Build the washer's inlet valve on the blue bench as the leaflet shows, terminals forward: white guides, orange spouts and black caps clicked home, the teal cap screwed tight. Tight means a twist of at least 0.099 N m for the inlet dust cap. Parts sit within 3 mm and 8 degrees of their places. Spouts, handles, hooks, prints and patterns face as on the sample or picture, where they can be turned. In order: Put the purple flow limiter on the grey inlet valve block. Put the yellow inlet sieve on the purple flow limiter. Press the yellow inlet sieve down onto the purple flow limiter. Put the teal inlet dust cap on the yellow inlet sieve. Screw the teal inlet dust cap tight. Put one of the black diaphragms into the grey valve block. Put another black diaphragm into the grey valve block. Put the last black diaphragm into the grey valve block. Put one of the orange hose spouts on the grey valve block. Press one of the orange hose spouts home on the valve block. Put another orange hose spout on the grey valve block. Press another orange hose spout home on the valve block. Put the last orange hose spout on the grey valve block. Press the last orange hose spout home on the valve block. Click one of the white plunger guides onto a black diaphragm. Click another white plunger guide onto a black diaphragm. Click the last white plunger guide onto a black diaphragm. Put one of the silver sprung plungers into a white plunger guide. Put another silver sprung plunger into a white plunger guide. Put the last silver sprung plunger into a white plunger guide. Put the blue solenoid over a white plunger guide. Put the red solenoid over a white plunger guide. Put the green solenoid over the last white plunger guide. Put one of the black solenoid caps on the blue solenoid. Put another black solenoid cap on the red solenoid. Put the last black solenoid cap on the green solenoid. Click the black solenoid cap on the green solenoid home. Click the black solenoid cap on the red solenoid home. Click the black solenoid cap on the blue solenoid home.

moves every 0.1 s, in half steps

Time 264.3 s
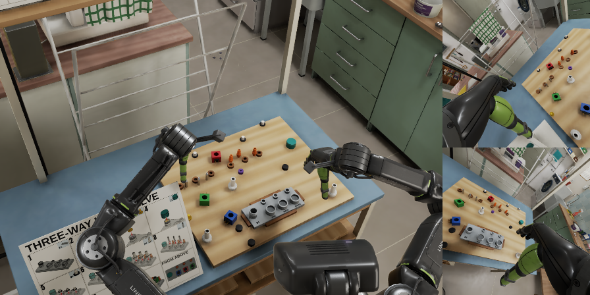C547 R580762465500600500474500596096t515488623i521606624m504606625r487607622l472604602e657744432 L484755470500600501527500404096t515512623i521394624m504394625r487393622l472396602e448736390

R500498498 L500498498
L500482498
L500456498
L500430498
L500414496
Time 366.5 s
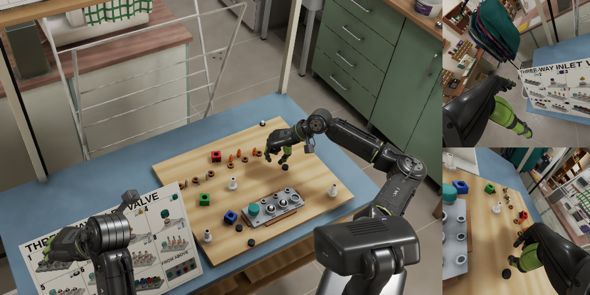C547 R559806524495600500403495522010t515529624i515565625m507543574r490540566l479539559e646767477 L441732381500600500591500459096t515512623i521394624m504394625r487393622l472396602e482725308

R489506604502534500500e455482532
R490506606504534501500
R490506606504534501500
R488506606502536498500
R488506606502536498500
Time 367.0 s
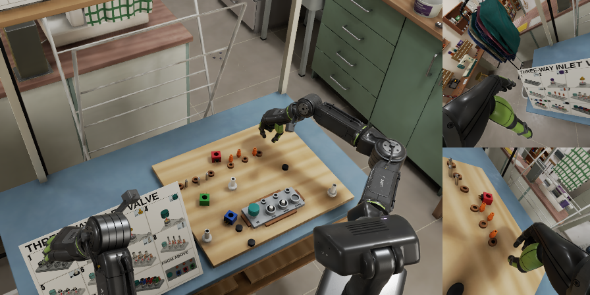C547 R556808553495600502415495552010t515529624i515565625m507543574r490540566l479539559e631760486 L441732381500600500591500459096t515512623i521394624m504394625r487393622l472396602e482725308

R489504602504534501500
R489504592504530501500
R492504580502526500500
R494502558502520500500
R497500534502512500500
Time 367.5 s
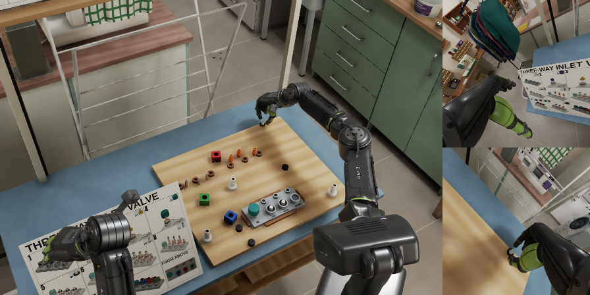C547 R553810576496600503430495572010t515529624i515565625m507543574r490540566l479539559e609755492 L440732381500600500591500459096t515512623i521394624m504394625r487393622l472396602e482725308

R499498514
R500498502502502498500
R501496496
hold
hold
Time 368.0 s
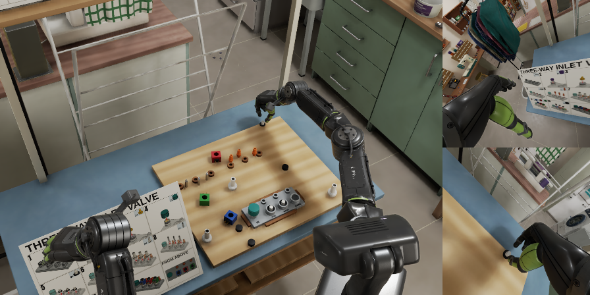C547 R553810578496600504432494573010t515529624i515565625m507543574r490540566l479539559e605756492 L441732380500600500591500459096t515512623i521394624m504394625r487393622l472396602e482725308

R501502496
R501506496
R501512496
R501516496t500505500i501496500
R501514496
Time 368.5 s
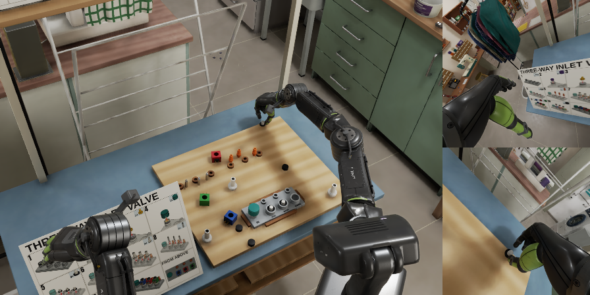C547 R553813578497600504432494573010t515529624i515565625m507543574r490540566l479539559e605757492 L440732381500600500591500459096t515512623i521394624m504394625r487393622l472396602e482725308

R501508496t500505500i500496500
Rt500505500i500496500
Rt500504500i500496500m500500501
Rt500505500i501496500
Rt500502499i500498499
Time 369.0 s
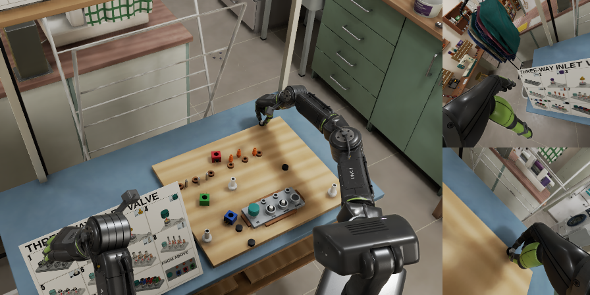C547 R553815578496600504432494573000t515536625i516559626m507543574r490540566l479539559e605757492 L441732381500600500591500459096t515512623i521394624m504394625r487393622l472396602e482725308

Rt500506498i501494498m500500498r500501498l500500498
Rm500500497r500500497
Rt500507498i501493498m500500497l501500497
Rt501507498m500500497r500500497
Rm500500497r500500497l501501498
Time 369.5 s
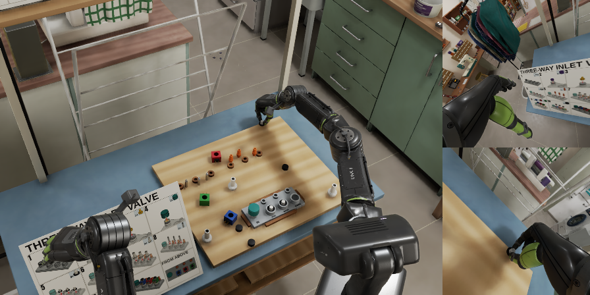C547 R553815578496600504432494573000t515536624i516558625m507543571r490540563l479539556e605757492 L440732381500600500591500459096t515512623i521394624m504394625r487393622l472396602e482725308

Rm500500497r500500497l500500498
Rt501508498m500500497r500500497l500500498
R501488496i501493498m500500497l500501498
R501478494m500500497r499501498
R502462492
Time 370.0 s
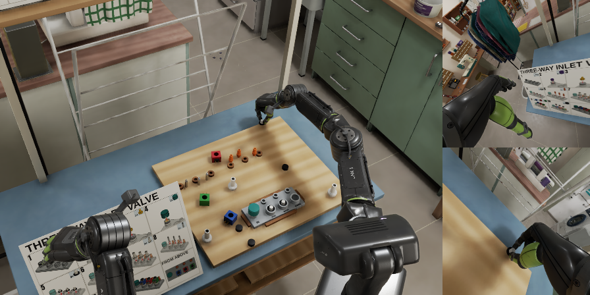C547 R553813578496600504432494573000t515537624i516559625m507544567r490540559l479541553e605757492 L440732381500600500591500459096t515512623i521394624m504394625r487393622l472396602e482725308

R503450486500496500500m500501498r500501499l500501499
R509450467500490500500e542478494
R513456446500486500500
R520470422500478500500r500501499
R522482402498472500500
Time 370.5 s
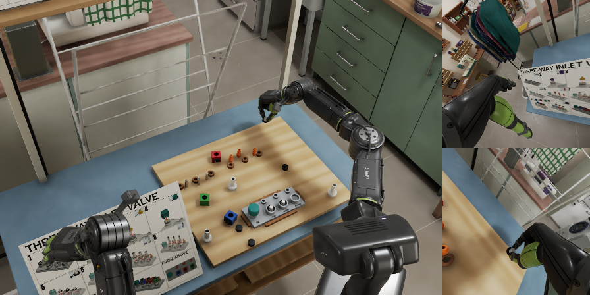C547 R556802568496600505425494566000t515537625i516559625m507545565r490541558l478542552e620754489 L440732381500600500591500459096t515512623i521394624m504394625r487393622l472396602e482725308

R525492391498468500500
R525494389498466500500
R525496387498466500500
R525496387498466500500e561546462
R525494387498466500500e553548460
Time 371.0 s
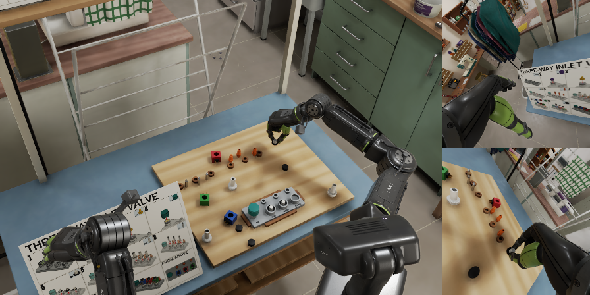C547 R562802539496600503409495541000t515537625i516559625m507545565r490542557l478542552e642767480 L440732381500600500591500459096t515512623i521394624m504394625r487393622l472396602e482725308

R525494387498466500500e545540462
R525496387496466497500e543534460
R527496387496466497500e539534459
R525494387498466500500
R525496389498466500500
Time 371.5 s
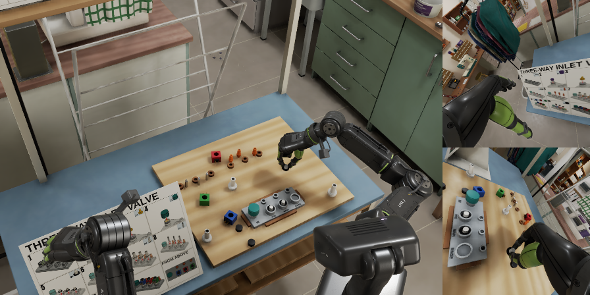C547 R569801509496600503401495511000t515537625i516559625m507545565r490542557l478542552e654778468 L441732381500600500591500459096t515512623i521394624m504394625r487393622l472396602e482725309

R525502397496468499500
R523506409496472499500e524524464
R516512430496478499500e516522471
R510518451498484500500
R505518475
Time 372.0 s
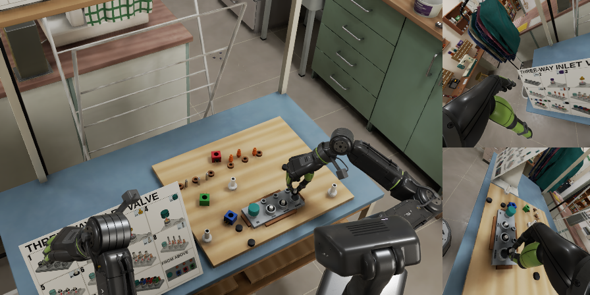C547 R574804489496600501401496489000t515537625i516559625m507545565r490542557l478542552e660783459 L441732380500600500591500459096t515512623i521394624m504394625r487393622l472396602e482725309

R502514490
R501508496
R500502498
hold
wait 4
R500498500
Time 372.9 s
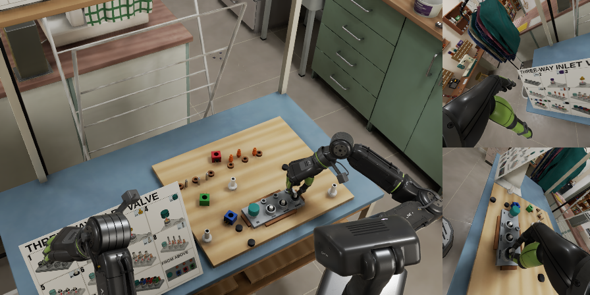C547 R574806488496600500401496488000t515537625i516559625m507545565r490542557l478542552e660783458 L441732380500600500591500459096t515512623i521394624m504394625r487393622l472396602e482725309

hold
hold
hold
R500500498
R502502500
R504504501498500502500
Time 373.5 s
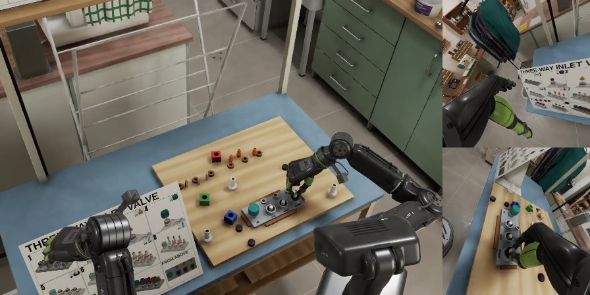C547 R574807488496600500401496488000t515537625i516559625m507545565r490542557l478542552e660783458 L441732380500600500591500459096t515512623i521394624m504394625r487393622l472396602e482725309

R504506501
R502506500
R502506498
hold
hold
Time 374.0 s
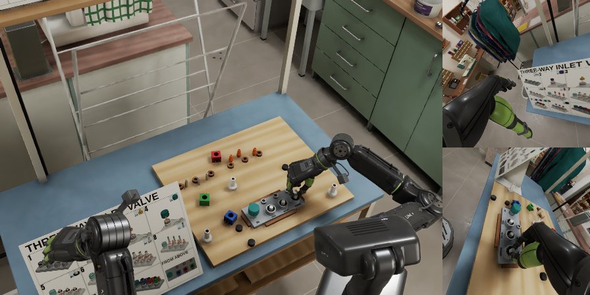C547 R574809488495600499401495488000t515537624i516559625m507545565r490542557l478542552e661784457 L441732380500600500591500459096t515512623i521394624m504394625r487393622l472396602e482725309

R498498498
hold
Rt501505498i501494498
R500498498t500502500i500498500
Rt500499500i500501500
R500500498t500497500i500503500
Rt500495500i500505500
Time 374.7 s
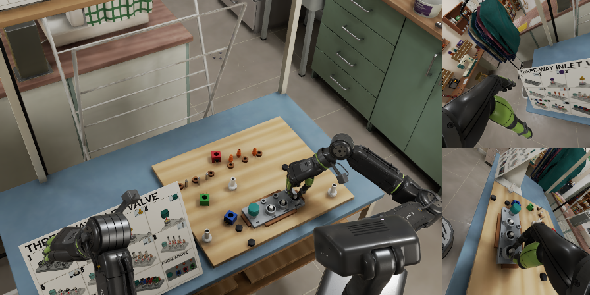C547 R574809488495600499401495488002t515535625i516560626m507545565r490542557l478542552e661784457 L441732380500600500591500459096t515512623i521394624m504394625r487393622l472396602e482725309

Rt500493500i499506500m500498503r500499504l500499502
R500496498t500495500i499503500m500498504l501497503
R500488498t500498500m500500503l501498504
R500478498i500499500m500500502r500500502l500499502
R498464500m500500502r500500502l500500502e493496513
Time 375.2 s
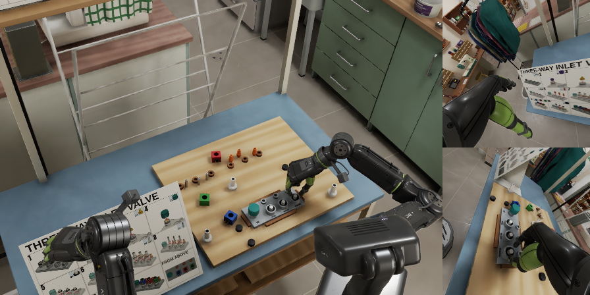C547 R574807489495600499401495488010t515529625i515565626m507543568r490541562l479539556e661783458 L441732381500600500591500459096t515512623i521394624m504394625r487393622l472396602e482725309

R493456505500502500500t500499500i500500499l500500502e485494521
R476456516500506500500m499500502r500500502
R459464528500512500500m499500502r500500502l500500502
R442484545500518500500i500500501m500500502l500500502
R427500558502522500500m500500502r500500502
